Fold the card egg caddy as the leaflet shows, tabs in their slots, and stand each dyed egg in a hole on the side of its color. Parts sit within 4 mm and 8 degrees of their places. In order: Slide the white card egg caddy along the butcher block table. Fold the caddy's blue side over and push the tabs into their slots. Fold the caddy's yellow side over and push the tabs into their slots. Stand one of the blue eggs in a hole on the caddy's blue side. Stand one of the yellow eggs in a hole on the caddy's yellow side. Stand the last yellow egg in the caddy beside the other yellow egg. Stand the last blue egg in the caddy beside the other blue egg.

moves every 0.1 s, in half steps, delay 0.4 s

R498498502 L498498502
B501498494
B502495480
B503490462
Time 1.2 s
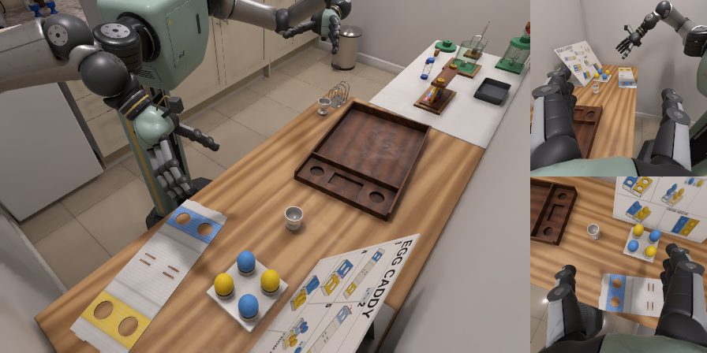C546 R468618364563573476470494405126t500425645i523574647m500574647r477574647e350577380 L535599478453507412412505547126t500576645i523426647m500426647r477426647e519627588

B504486449
B505484443
B505485445
B504487454
B503492470
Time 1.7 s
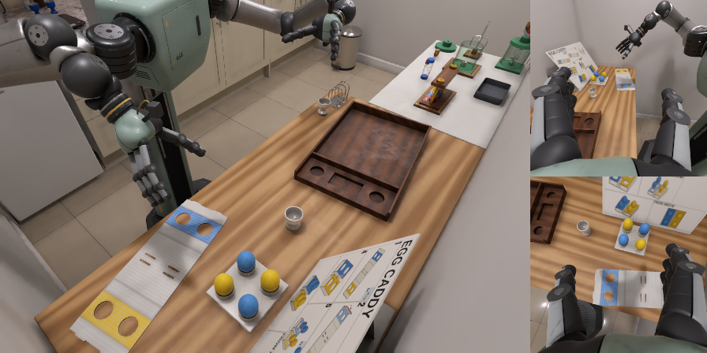C546 R457617358561573470463493407126t500425645i523574647m500574647r477574647e342577381 L533599466447507416416505554126t500576645i523426647m500426647r477426647e524627579

hold
hold
hold
hold
hold
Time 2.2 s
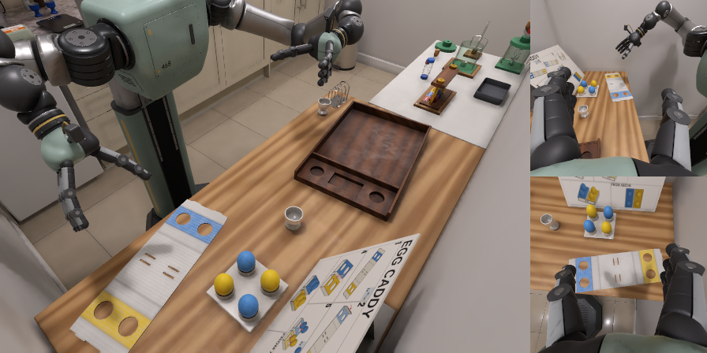C546 R431618344556573461448494415126t500425645i523574647m500574647r477574647e321577388 L524599437433508426426505567126t500576645i523426647m500426647r477426647e535627550

hold
hold
hold
L499500504
R496498503504504499500t500503500i500496500m500496500r500496500 L494504503497500494500t500496500i500504500m500504500r500504500
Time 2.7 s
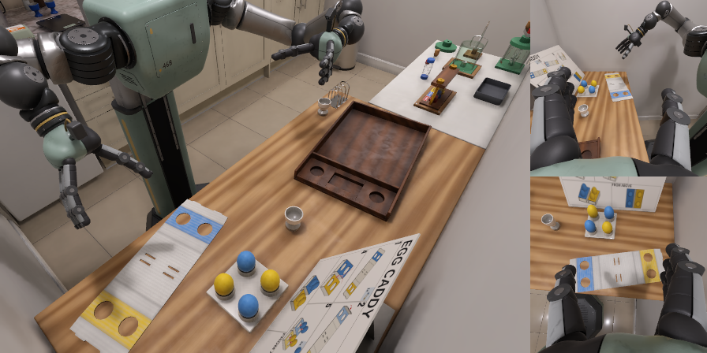C546 R432618345556573461448494415126t500425645i523574647m500574647r477574647e321577388 L525599439434507426426505567126t500576645i523426647m500426647r477426647e535627550

R494500499512508498500t500503502i500498501m500498501r500498501 L490512501496500488500t500493500i500508500m500508500r500508500
R489504495520514499500t500515504i500493502m500493502r500493502 L484524502493500479500t500490500i500510500m500510500r500510500
R487506496526520501500t500502499i500499499m500499499r500499499 L480532501492500471500t500489500i500510500m500510500r500510500
R489508495528524500500t500504501i500498500m500498500r500498500 L478536501492500469500t500491500i500510500m500510500r500510500
R491510493526524501500t500515503i500491502m500491502r500491502e519486479 L478536501490500469500t500493500i500510500m500510500r500510500
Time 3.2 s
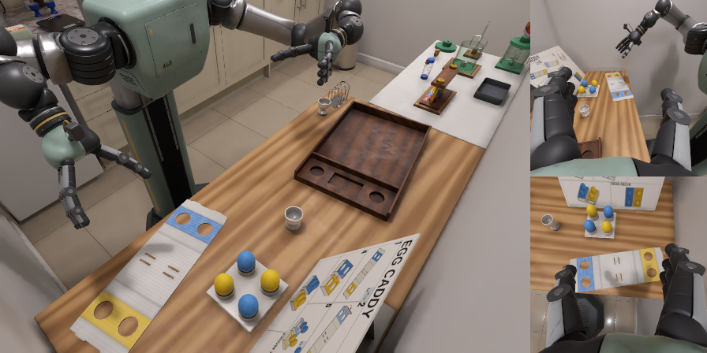C546 R432618345555574462446496416126t500426645i523571647m500571647r477571647e321577388 L524600439434508426426508567126t500573645i523429647m500429647r477429647e535627550

R491512493527524503500t500497498i500500499m500500499r500500499e518476483 L478538503490500469500t500494500i500511500m500511500r500511500
R493514495527524503500t500505501i500497501m500497501r500497501e520470485 L480536503492502469500t500494500i500511500m500511500r500511500
R495516493527526503500t500491496i500505498m500505498r500505498e524470483 L480538501492504469500t500493500i500511500m500511500r500511500
R495518493525526503500e522472485 L482538500492504469500t500492499i500511500m500511500r500511500
R497522492525526505500e526472482 L482542500494504469500t500491499i500512500m500512500r500512500
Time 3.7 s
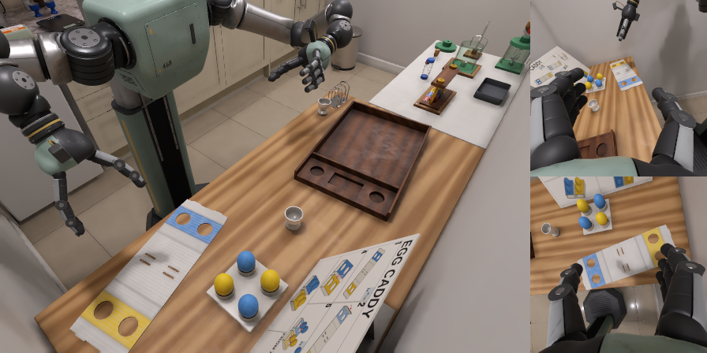C546 R429621342548583471431515430110t500438649i523565649m500565649r477565649e324575384 L519609438438520424432533565098t500560646i523445647m500445647r477445647e534627554

R497524492525526505500e530474480 L484540502494506469500t500491500i500512500m500512500r500512500
R501526492523526505500e531476478 L484540502494506469500t500490500i500512500m500512500r500512500
R501528492521526507500e533478475 L484540502494506469500t500490500i500505500m500505500r500505500
R503530492521528507500e537482473 L484544502494508469500t500490500i500505500m500505500r500505500
R505532491521530507500e538496467 L486544500494508469500t500490500
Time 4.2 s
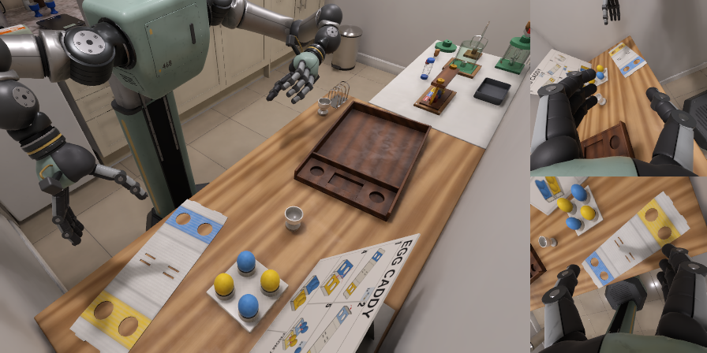C546 R427627340538591482415527455121t500431645i523569647m500569647r477569647e330567380 L514621438443533425448556564071t500550645i523462647m500462647r477462647e533627557

R507536491521528509500e540494466 L486544500494508471500t500489500
R507538491521528509500e544492468 L488544502496510470500t500496499i500504499m500504499r500504499
R509540491519530510500e546490470 L488544502496510468500t500487497i500508498m500508498r500508498
R511540490517528510500e548494469 L488544502496510470500t500498500i500500499m500500499r500500499
R511544490518528512500 L488548502496512470500t500496500i500500501m500500501r500500501
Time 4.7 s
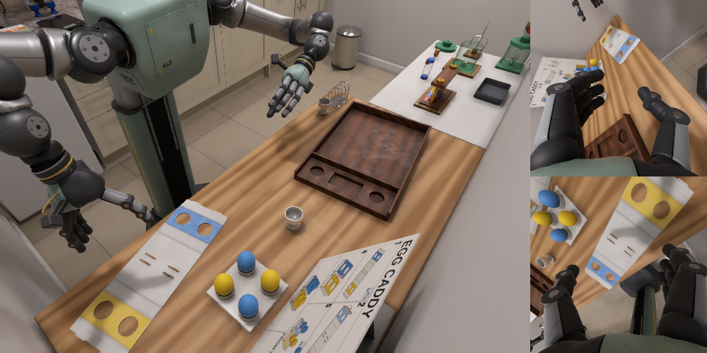C546 R428636337528596493405527485121t500430645i523569647m500569647r477569647e339562374 L510634437449545427472572564048t500537645i523471647m500471647r477471647e533627559

R513546490518530512500 L490548501496512470500t500501501i500496501m500496501r500496501
R515550490516530514500 L492548501498512470500
R517550492516528514500 L492546501498514470500
R517550492514528514500 L492546503498514472500
R515548492512524513500 L494542503499512474500
